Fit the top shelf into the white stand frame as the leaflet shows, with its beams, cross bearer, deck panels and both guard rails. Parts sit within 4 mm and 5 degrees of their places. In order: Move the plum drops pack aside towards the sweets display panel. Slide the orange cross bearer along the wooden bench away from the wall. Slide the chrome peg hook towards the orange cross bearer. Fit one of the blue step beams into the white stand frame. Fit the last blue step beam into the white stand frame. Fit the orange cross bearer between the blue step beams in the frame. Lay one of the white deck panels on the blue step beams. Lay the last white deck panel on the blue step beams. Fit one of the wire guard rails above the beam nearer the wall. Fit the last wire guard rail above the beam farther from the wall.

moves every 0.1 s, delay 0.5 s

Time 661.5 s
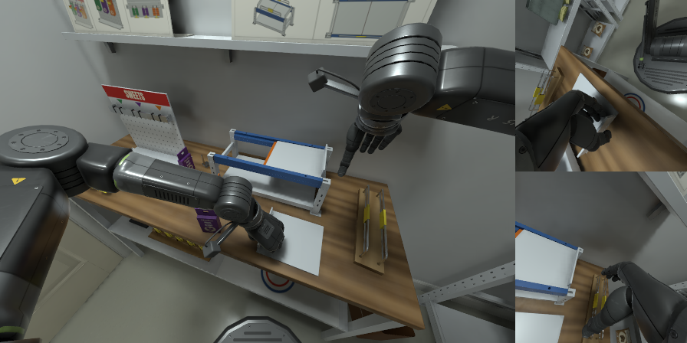C543 R554563327500600500564500577096t515488623i521606624m504606625r487607622l472604602e610525279 L502624307489591539417470547026t515474624i521432626m504433625r487432622l472430610e416546303 E500537

L503484504497473501500e511483500
L502489505496469502500
L502490506496467501500
L502491505495467500500
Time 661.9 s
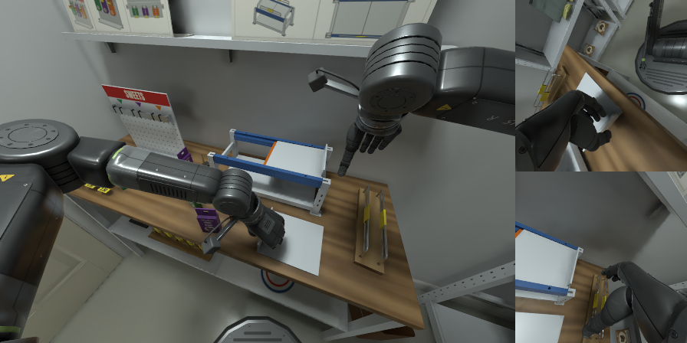C543 R554563327500600500564500577096t515488623i521606624m504606625r487607622l472604602e610525279 L502617307486592538415470542026t515474624i521432626m504433625r487432622l472430610e415544302 E500537

L502491505495467500500
L502492505496467500500e510491501
L501493506496466499500e510491500
L500495506496466498500e508494500
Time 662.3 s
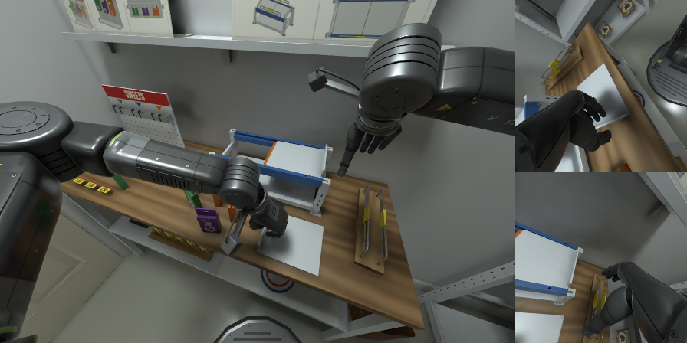C543 R554563327500600500564500577096t515488623i521606624m504606625r487607622l472604602e610525279 L503611309472593525405469509026t515474624i521432626m504433625r487432622l472430610e418537302 E500537

R500498498500499500500 L500495506496466498500e506495500
R504503494500494500500e509499490 L499498505496467498500e506497501
R511505489500487500500e520502478 L500498505497467497500e504497501
R521510482500477500500e536516463 L500499505497467496500e504499500
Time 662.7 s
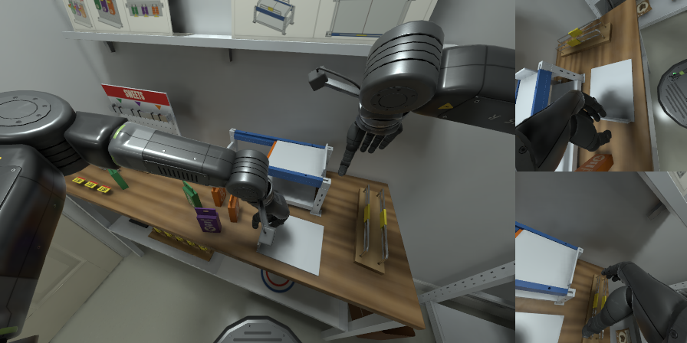C543 R554562327500600500564500577096t515488623i521606624m504606625r487607622l472604602e610524279 L504608310465594504411469467026t515474624i521432626m504433625r487432622l472430610e422533302 E500537

R531515476500470500500e547532448 L500499504497467496500e503499501
R541519473500466501500e550546432 L499499504498468496500e503497501
R548521471500465501500 L499499504498468496500
R548520469500465500500 L498499504499467496500
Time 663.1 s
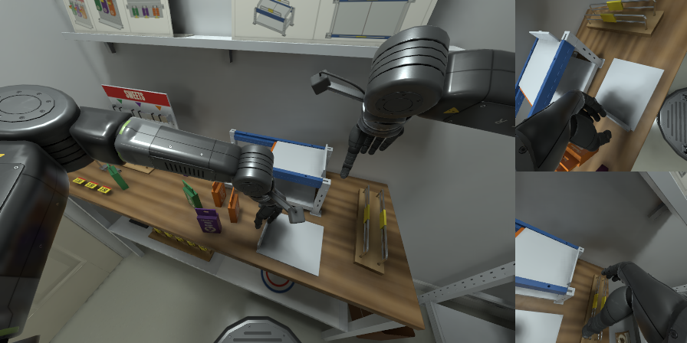C543 R555564326501600500560500580096t515488623i521606624m504606625r487607622l472604602e612525278 L504608313471594483434468432026t515474624i521432626m504433625r487432622l472430610e425532303 E500537

R543517469500467500500 L498499503499466496500
R531511476501473500500 L497499503500467495500
R522507484501480500500 L497499504500467495500
R510503492500489499500 L498500504501467496500e507495500
